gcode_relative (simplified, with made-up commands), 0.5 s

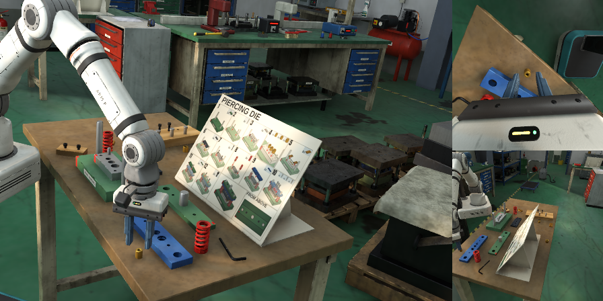R -120 -576 45, 0 0 -100, -11 99 0, 34. Base. Camera -962 -976 652, 90 24 -37, 30 -95 11

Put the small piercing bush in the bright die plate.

G91 G1 X0.8 Y-0.4 Z-16.2
